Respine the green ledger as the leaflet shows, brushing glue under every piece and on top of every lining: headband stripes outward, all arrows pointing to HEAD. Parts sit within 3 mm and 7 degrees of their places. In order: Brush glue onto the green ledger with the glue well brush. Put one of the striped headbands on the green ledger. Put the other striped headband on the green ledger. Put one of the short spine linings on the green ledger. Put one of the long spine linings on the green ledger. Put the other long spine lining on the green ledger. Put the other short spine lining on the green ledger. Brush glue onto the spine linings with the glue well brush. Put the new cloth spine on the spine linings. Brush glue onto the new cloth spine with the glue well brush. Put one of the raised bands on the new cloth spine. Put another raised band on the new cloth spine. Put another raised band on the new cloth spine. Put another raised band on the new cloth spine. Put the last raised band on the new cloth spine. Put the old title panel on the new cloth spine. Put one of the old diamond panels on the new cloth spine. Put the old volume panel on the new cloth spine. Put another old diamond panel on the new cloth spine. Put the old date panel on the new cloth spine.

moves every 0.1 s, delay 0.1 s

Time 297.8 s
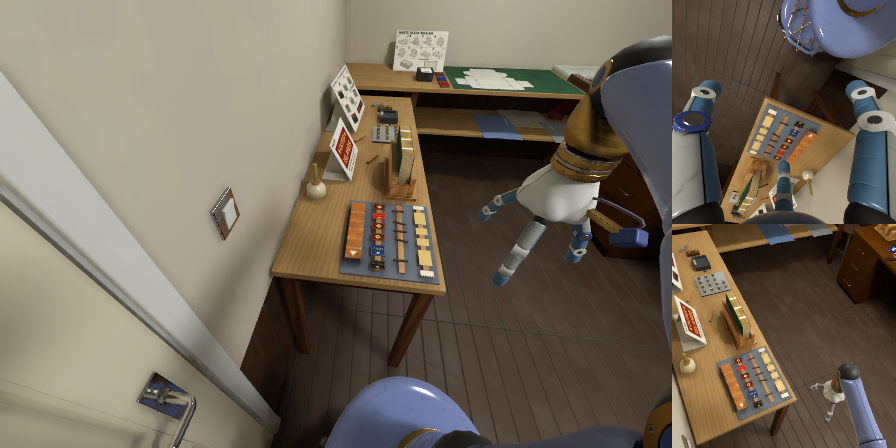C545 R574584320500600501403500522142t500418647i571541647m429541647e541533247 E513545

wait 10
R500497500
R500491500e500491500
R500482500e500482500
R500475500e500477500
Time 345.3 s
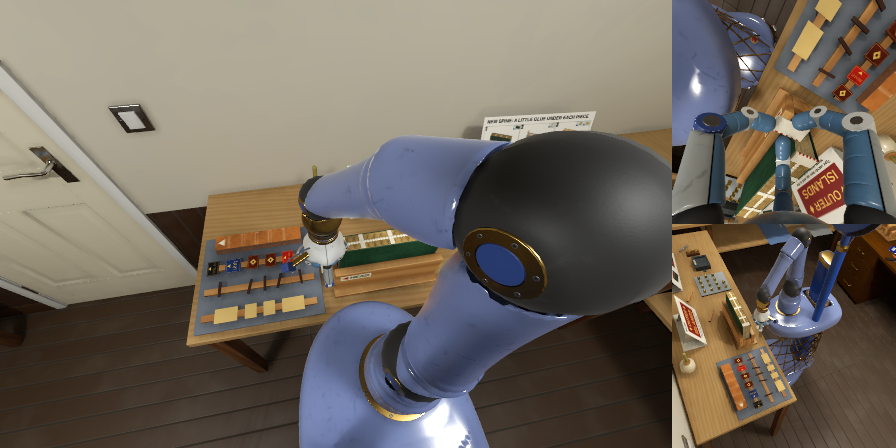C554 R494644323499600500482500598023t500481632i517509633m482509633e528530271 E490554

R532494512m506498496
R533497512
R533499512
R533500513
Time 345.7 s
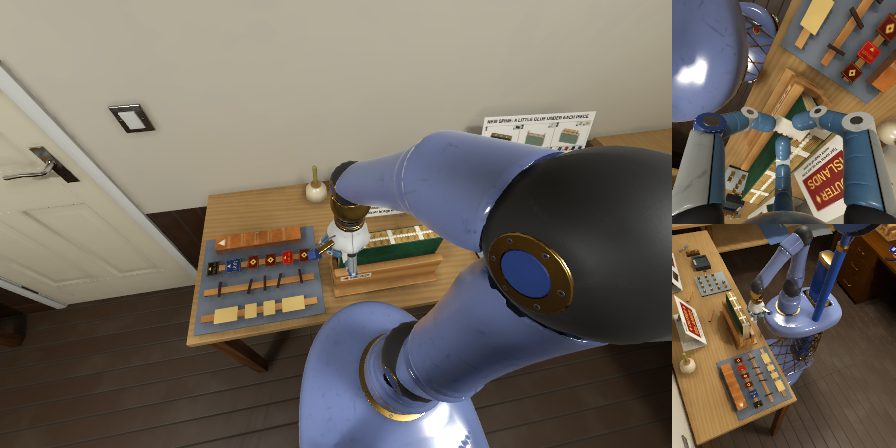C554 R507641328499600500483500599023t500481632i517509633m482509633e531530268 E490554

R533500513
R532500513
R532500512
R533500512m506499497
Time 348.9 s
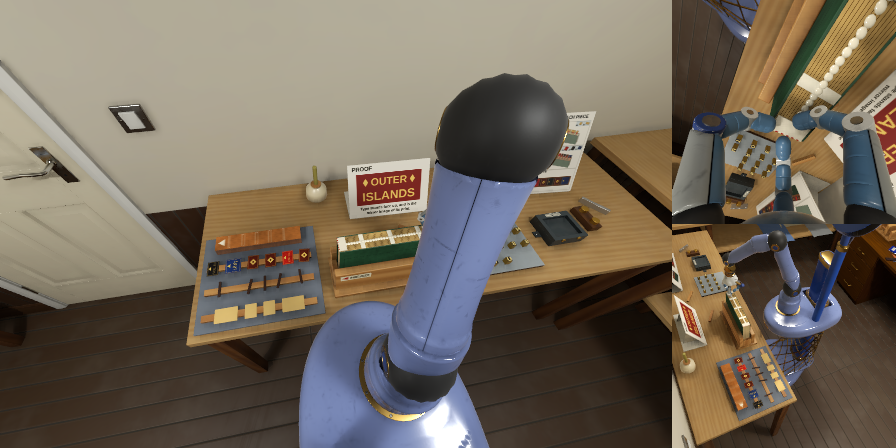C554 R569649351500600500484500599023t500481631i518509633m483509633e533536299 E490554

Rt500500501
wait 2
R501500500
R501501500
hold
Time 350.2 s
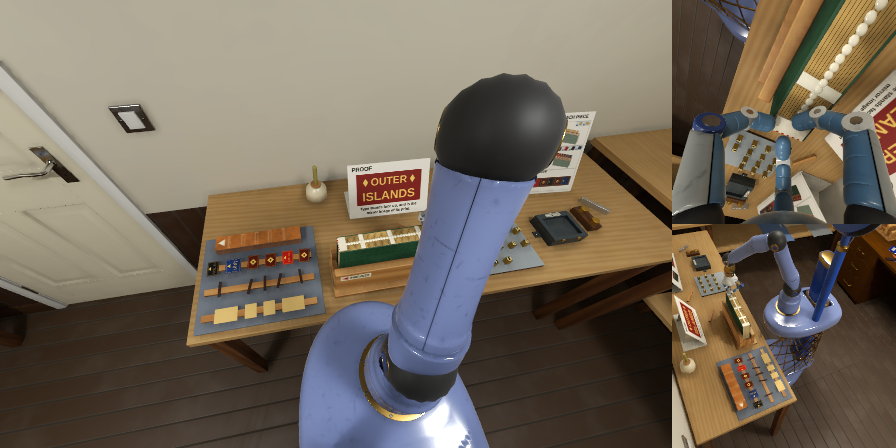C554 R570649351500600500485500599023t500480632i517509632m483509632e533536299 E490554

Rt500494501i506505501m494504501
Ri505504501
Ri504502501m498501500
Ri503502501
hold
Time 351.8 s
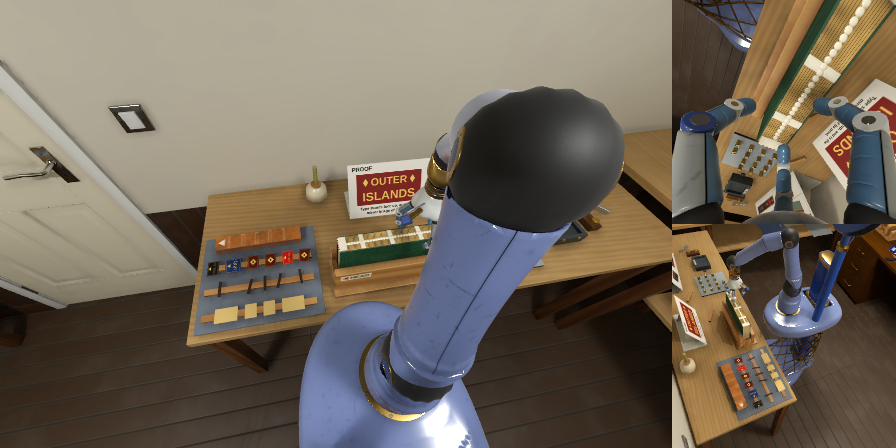C554 R551641347500600500485500599075t500455647i540523646m460522646e531531284 E490554

R444500486
R444500486499499501500
R444500486
R443500486
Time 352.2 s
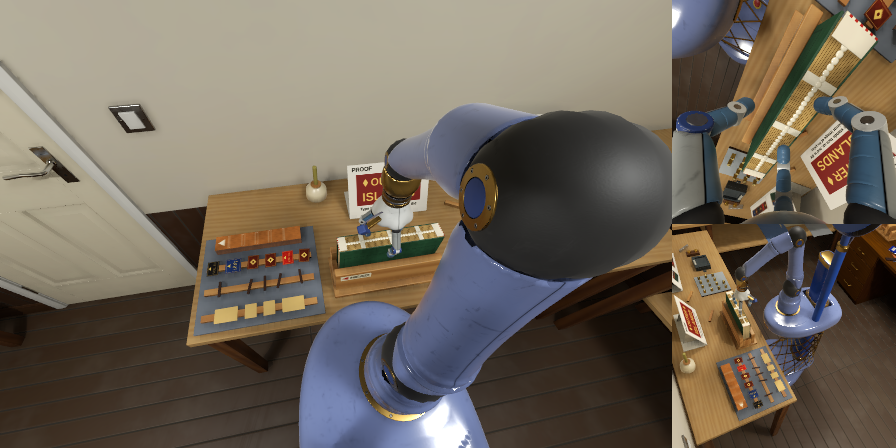C554 R528641341501600500484500599076t500455646i540523647m460523647e530530276 E490554

R443500486
R443500487500499501500
R444502487
R444506487
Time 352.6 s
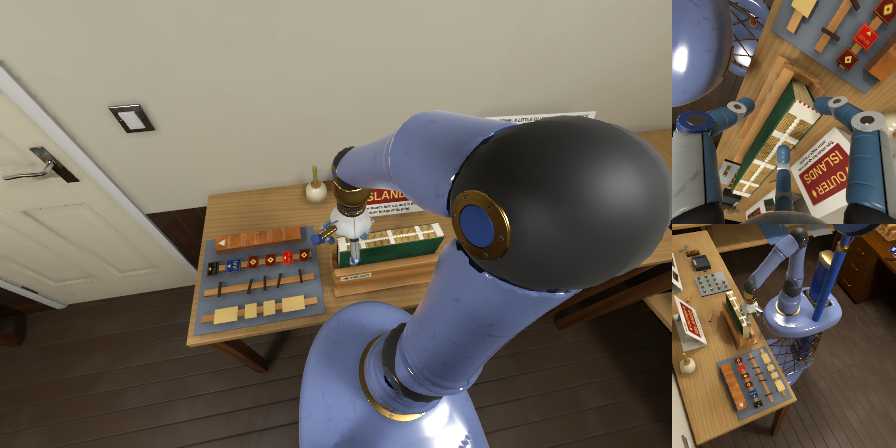C554 R504641335501600500483500599076t500455646i540523647m460523647e528530275 E490554

R446514487
R449523488499499501500
R455533489
R459539490500499502500
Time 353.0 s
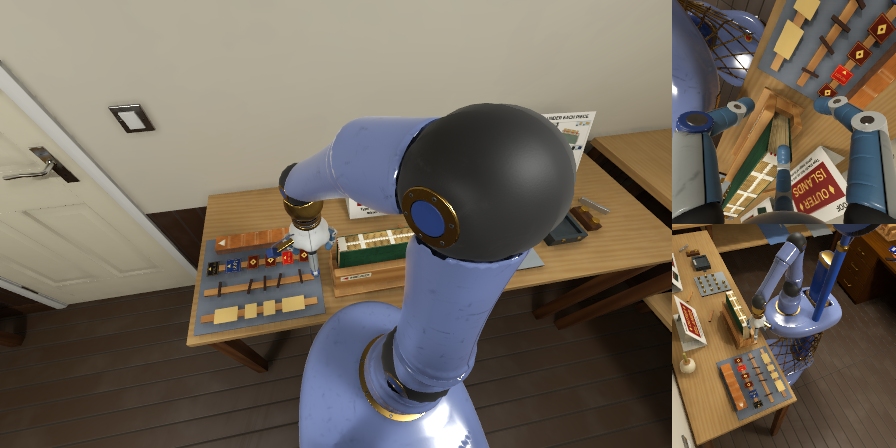C554 R482646330501600500482500598076t500455646i540523647m460523647e519532281 E490554

R461542490
R461543490
R461544491
R463544491500499501500
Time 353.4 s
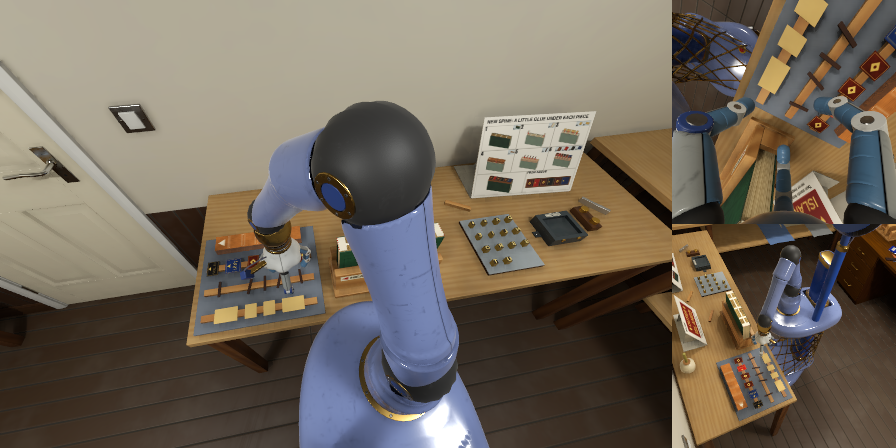C554 R465663326501600500481500598076t500455646i540523647m460523647e504538292 E490554

R465542491
R468539492
R478533495
R489525498
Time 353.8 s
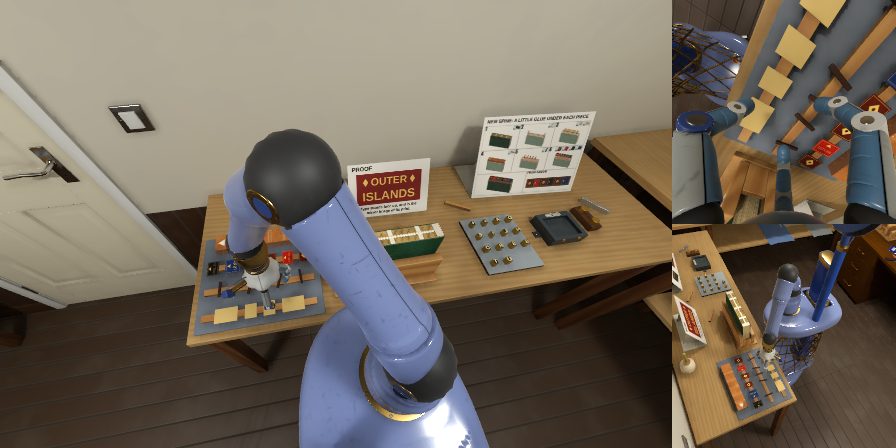C554 R451680322501600500481501598076t500455646i540523647m460523647e486549298 E490554

R497514500
hold
hold
hold
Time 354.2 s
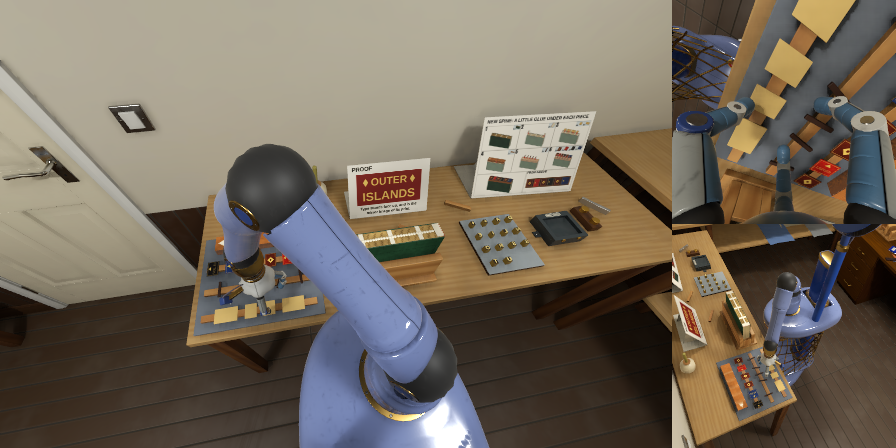C554 R448687322500600500481500598076t500455646i540523647m460523647e481554300 E490554

Rt500489500i491495501m509496501
Ri494497503m506497503
Rt500492500i494497502m506497502
Ri493496502m506496502
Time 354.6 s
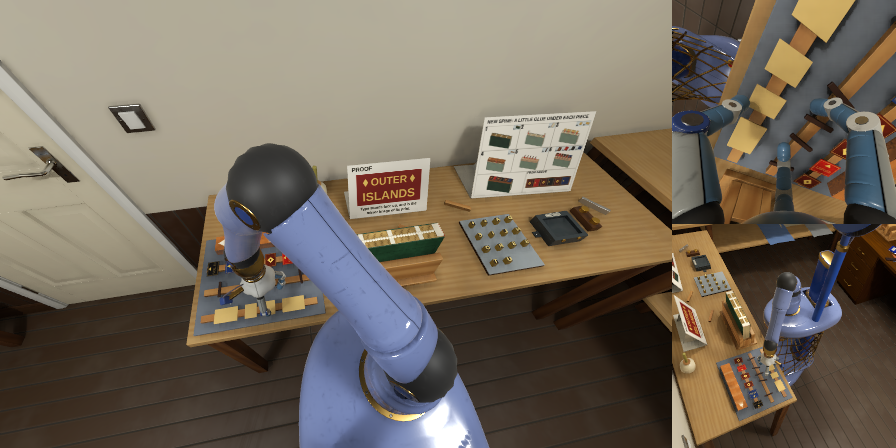C554 R448687322500600500481500598074t500446647i535520648m465520648e482554300 E490554

Ri492495500m508495500
Ri491495500m509495500
Ri490495499m510495499
Ri491495499m509495499
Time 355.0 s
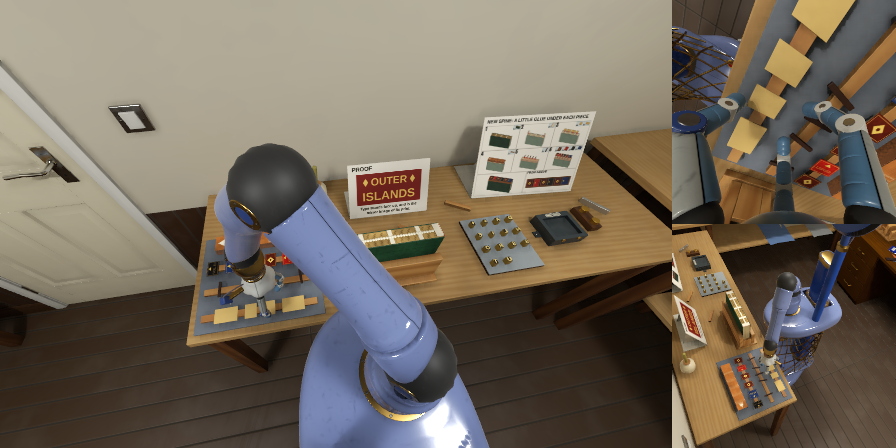C554 R448687322500600500481500598063t500444647i527516649m472516649e482554300 E490554

Ri491494498m509495498
Ri491494498m509495498
Rm508496498
Rm505497499
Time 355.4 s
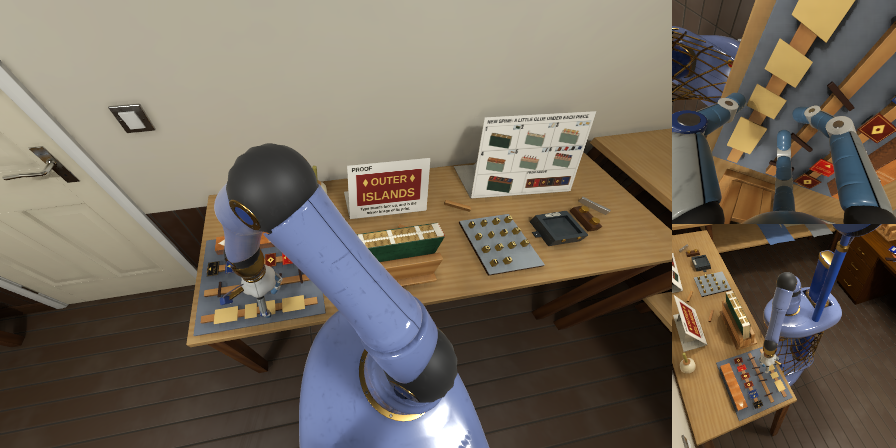C554 R448687322500600500481500598047t500444647i516509648m483510648e482554300 E490554

R500501499m501499500
R500506498500501500500m501499500
R501513498500503500500
R501515499
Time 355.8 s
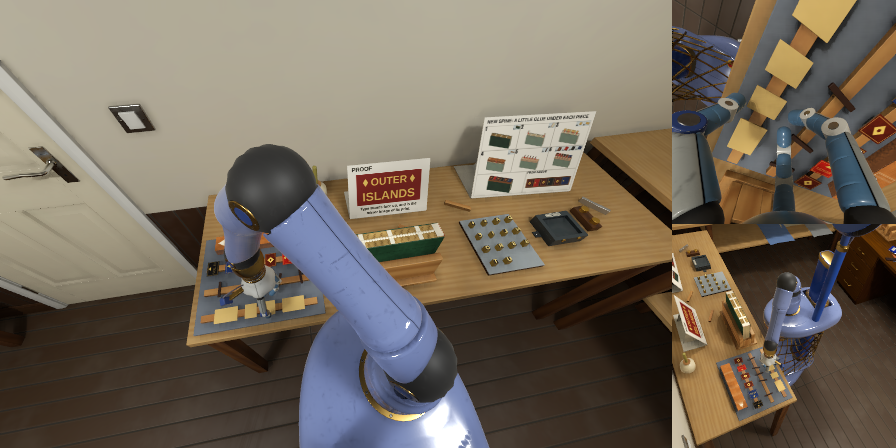C554 R448688321500600500481500598040t500444647i512507647m488507647e481554300 E490554

R500513499
R500507499
R500503500
hold
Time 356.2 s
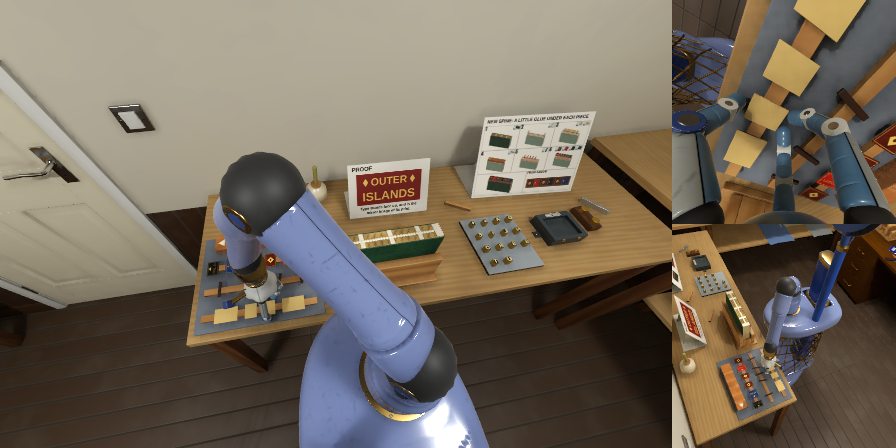C554 R448693321500600500483500599040t500444647i512507647m488507647e478557302 E490554

hold
Rt500505500
hold
Rt500505500
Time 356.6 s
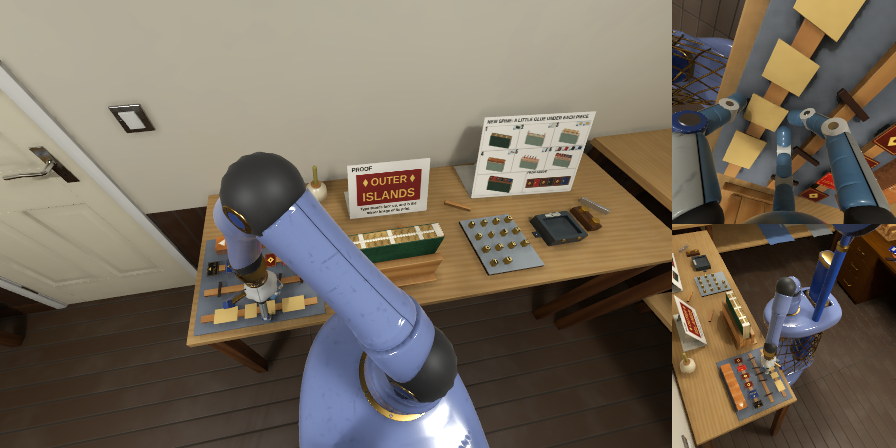C554 R448693321500600500483500599038t500447647i512507647m488507647e478558302 E490554

Rt500504500
Rt500504500
Rt500504500
Rt500504500i499500500
Rt500505500
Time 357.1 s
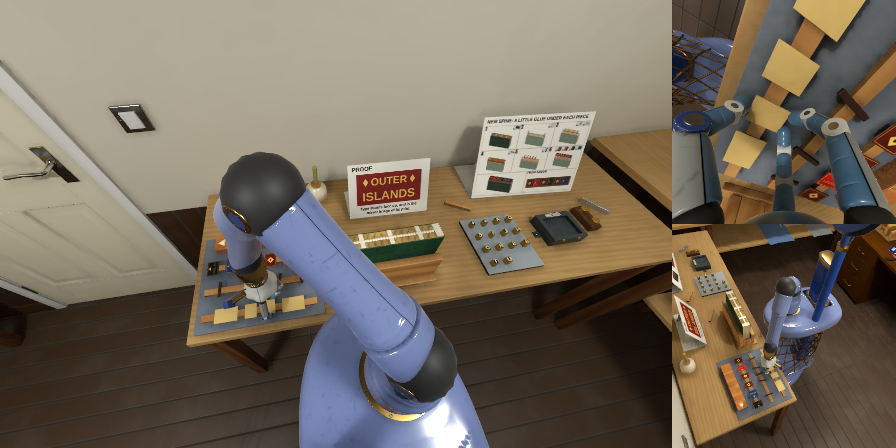C554 R448693321500600500483500599035t500451647i512507647m488507647e478558302 E490554

hold
Ri499498499m499498500
Ri499497499
Rm500497500
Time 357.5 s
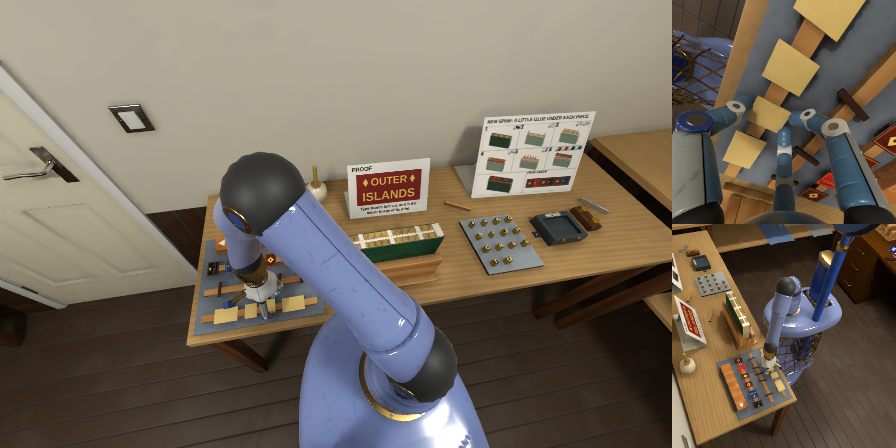C554 R448693321500600500483500599035t500453647i511508647m488508647e478558302 E490554

Rm501497499
hold
R500498500
R500493500
R501486500
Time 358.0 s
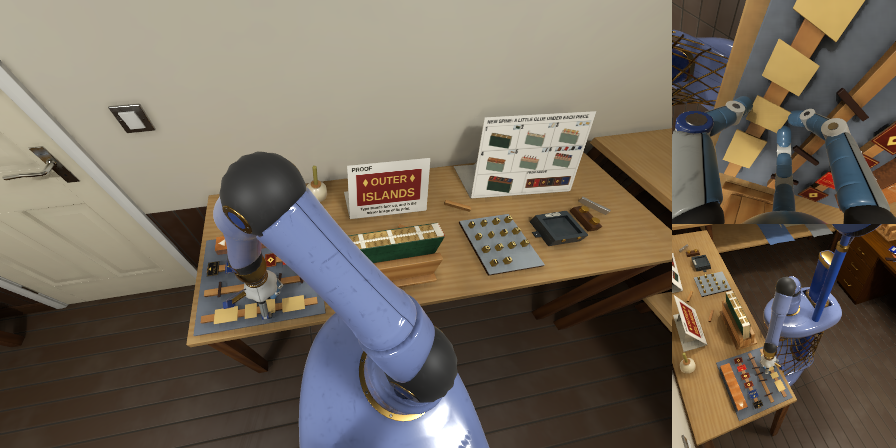C554 R448692321500600500483500599034t500452647i511507647m488507647e478557302 E490554

R505481502
R510478505
R514477507
R516477507
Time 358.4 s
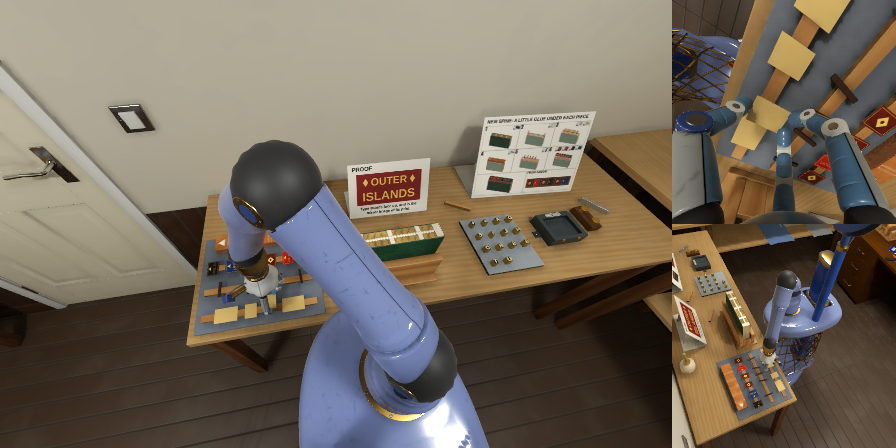C554 R451684322499600500483500599034t500452647i511507647m488507647e483552300 E490554

R516477507
R516478507
R516478507
R516478507
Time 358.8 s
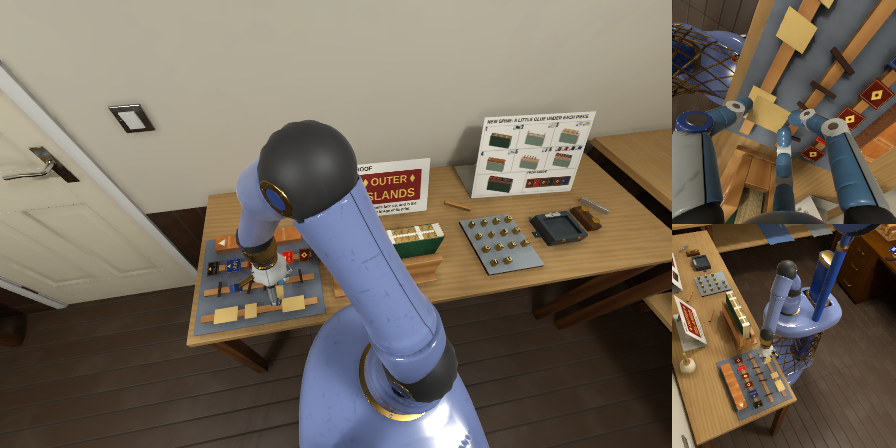C554 R457675325499600500483500599034t500452647i511507647m488507647e492545298 E490554

R516478507
R516478508
R516478508
R516478507
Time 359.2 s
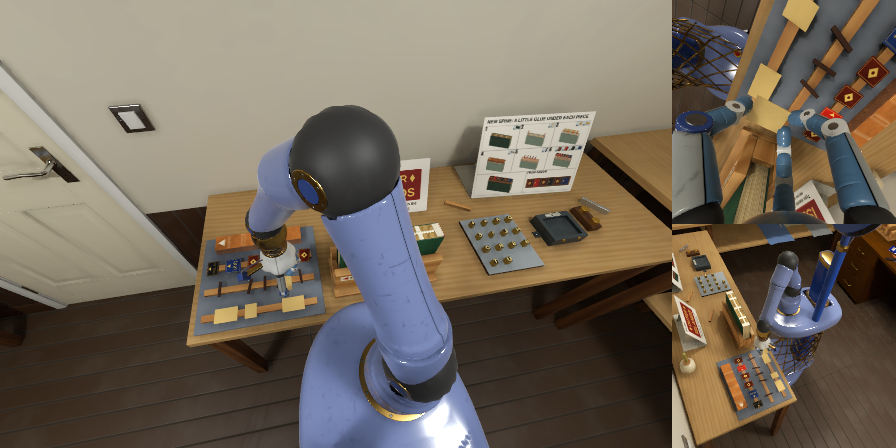C554 R464666328499600500483500599034t500452647i511507647m488507647e501540295 E490554

R516478507
R516478508
R516478508
R516478507
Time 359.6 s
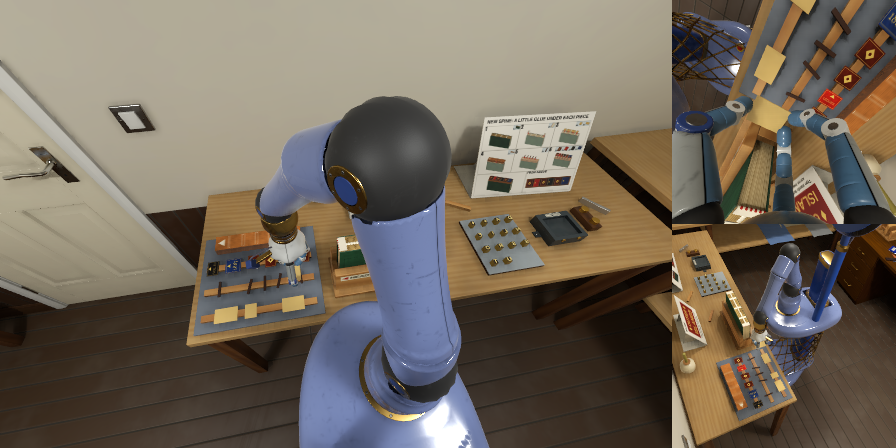C554 R471657331499600500483500599034t500452647i511507647m488507647e509536291 E490554

R516478507
R516479508
R518480509
R519481509
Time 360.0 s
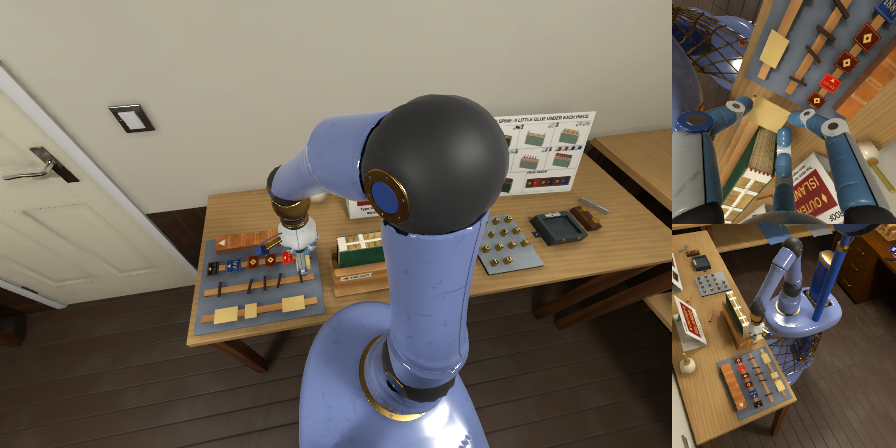C554 R478648334499600500483500599034t500452647i511507647m488507647e515533286 E490554

R521483509
R522486510
R523489511
R524492511
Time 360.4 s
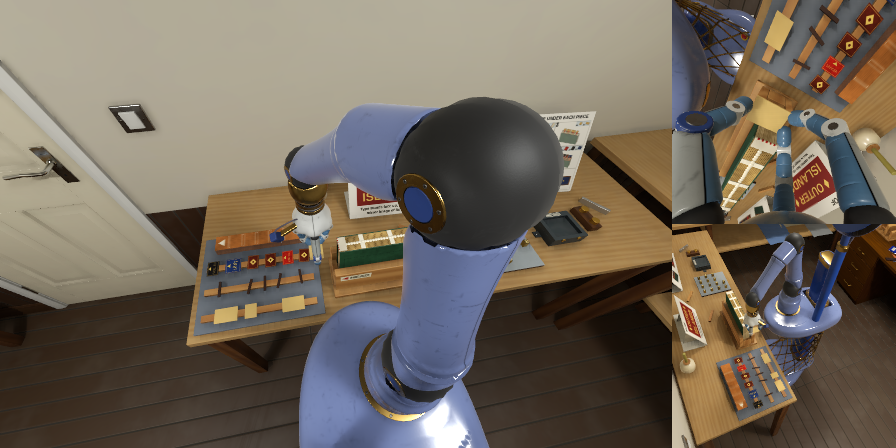C554 R487641338499600500483500599034t500452647i511507647m488507647e521532282 E490554

R525494511
R526496512
R526498512
R525499512
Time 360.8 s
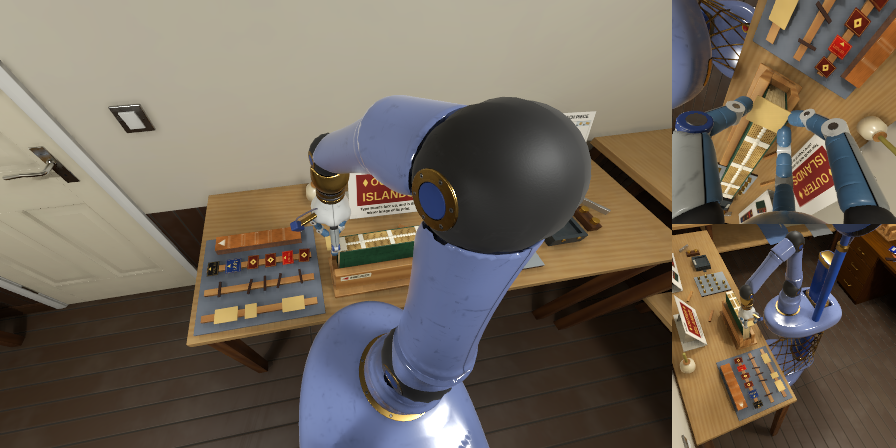C554 R497639343500600500483500599034t500452647i511507647m488507647e524531281 E490554

R525500511
R524501511
R518507508
R511512505
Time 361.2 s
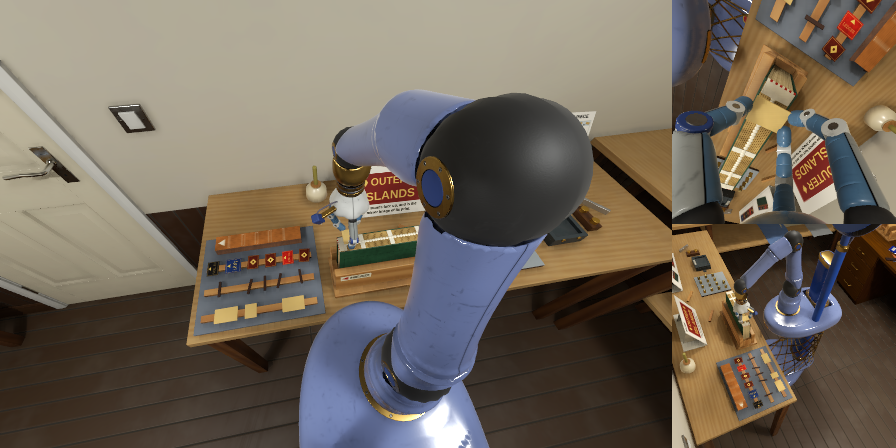C554 R507639348500600500483500599034t500452647i511507647m488507647e525531282 E490554

R505509502
hold
R500500500
hold
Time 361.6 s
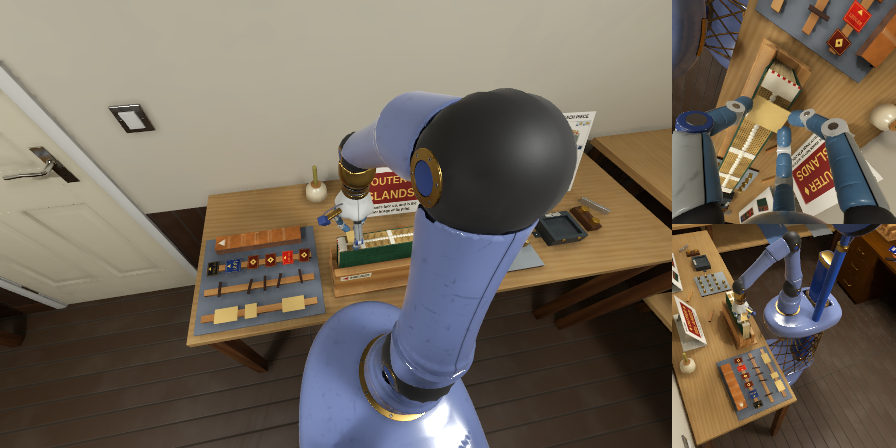C554 R509642349500600500483500599034t500452647i511507647m488507647e524532285 E490554

hold
hold
R500503500
R500507500
R500509500
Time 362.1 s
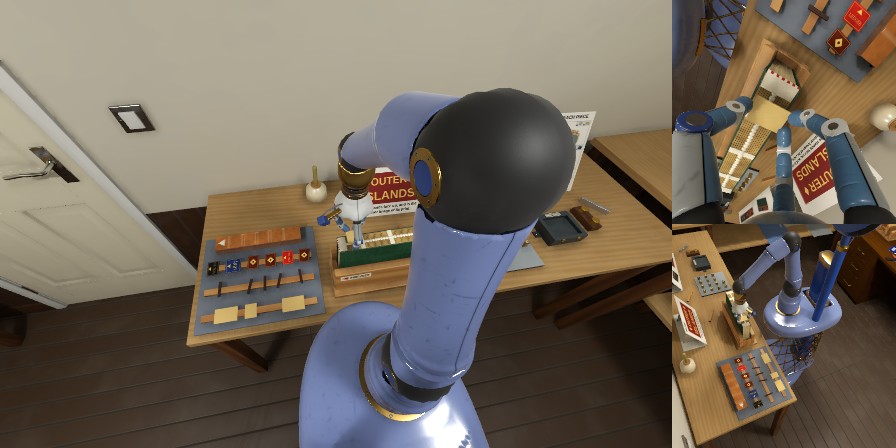C554 R509643349500600500483500599034t500452647i511507647m488507647e524532286 E490554

R500507500
R499504500
hold
Ri500499500m500499500
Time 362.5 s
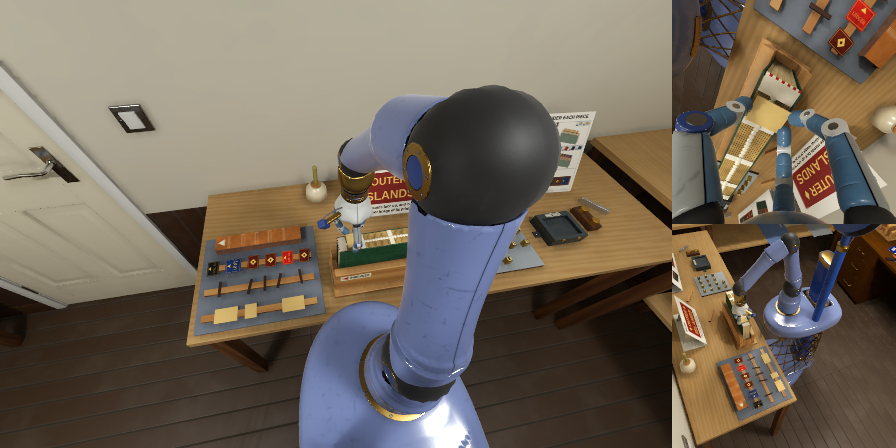C554 R509645349500600500483500599034t500452647i511507647m488507647e523532287 E490554

Ri501499500
Ri501498500m501499500
R500500499500499500500
R500500499500498500500
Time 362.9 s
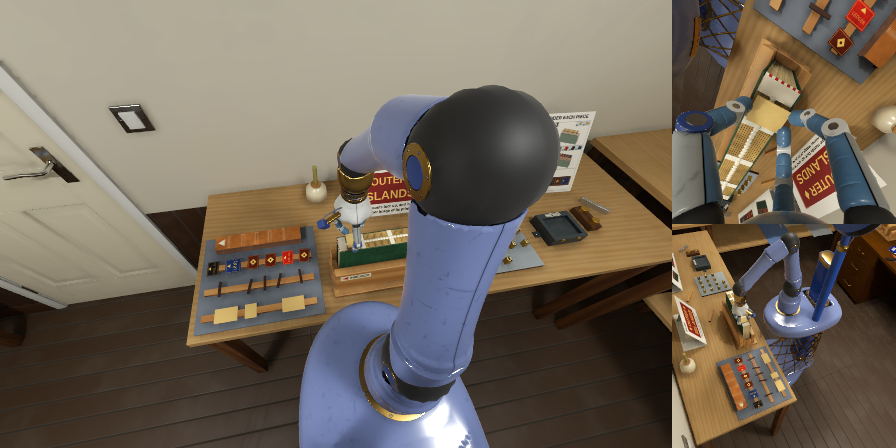C554 R509645349500600500483500599035t500452647i512508647m488507647e523532287 E490554

hold
hold
Rt500496500i501501500m499501500
hold
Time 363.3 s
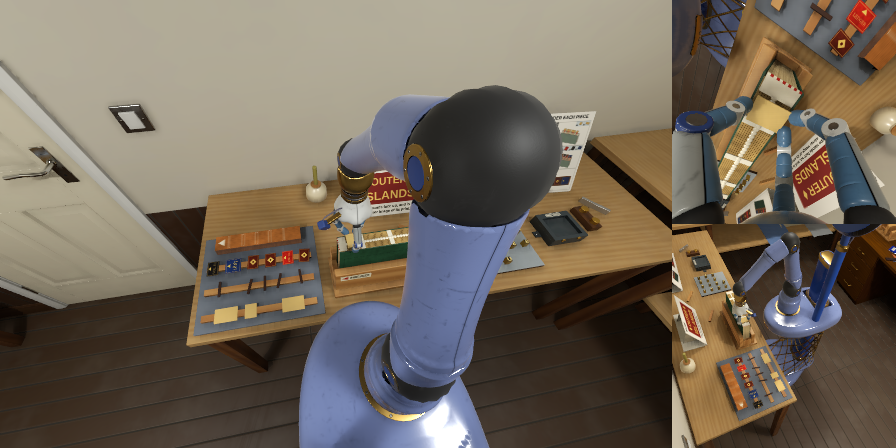C554 R509645348500600500481500598035t500452647i512508647m488507647e523532286 E490554

Rt500496500
Rt500496500i501500500m499500500
Rt500496500i501500500m499500500
Rt500496500
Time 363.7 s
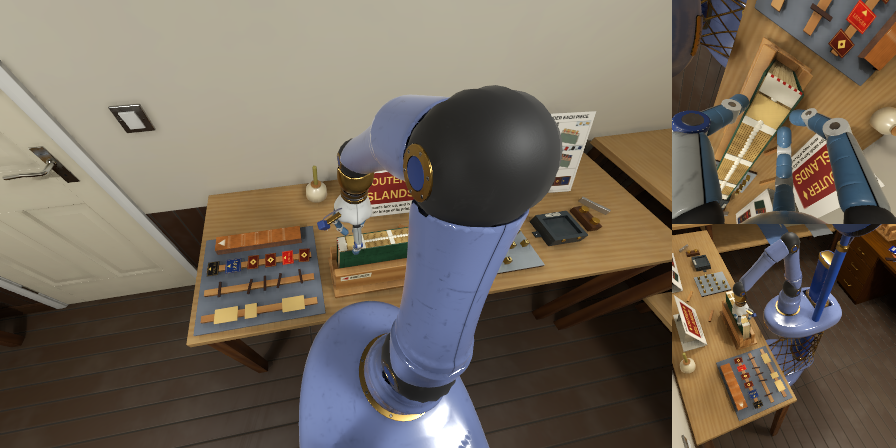C554 R509645348500600500481500598040t500447647i513509647m488508646e523532287 E490554

Rt500497500i501501500
Ri501501500m498500500
Ri501501500
Ri501501500m498501500
Rm498502501
hold
R500498499
R499490499i501500500
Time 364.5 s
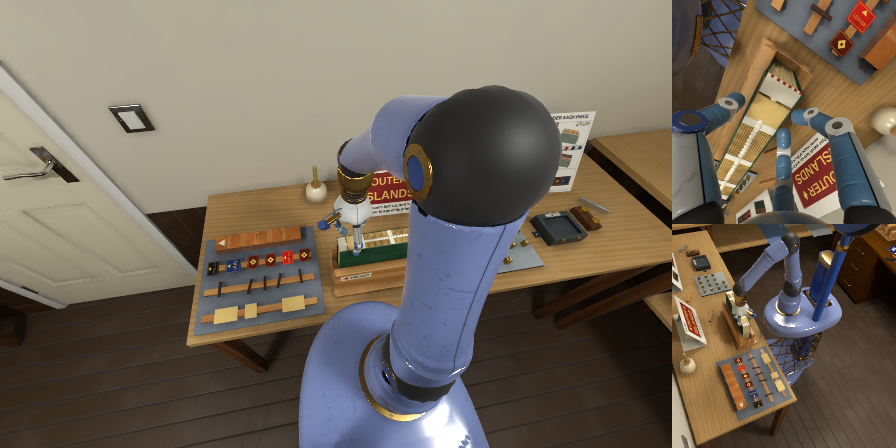C554 R509645348500600500481500598045t500443647i515510647m485509647e523532287 E490554

R495482497
R479484489m499500500
R463493479t500501500i501500500
R453503474500501500500
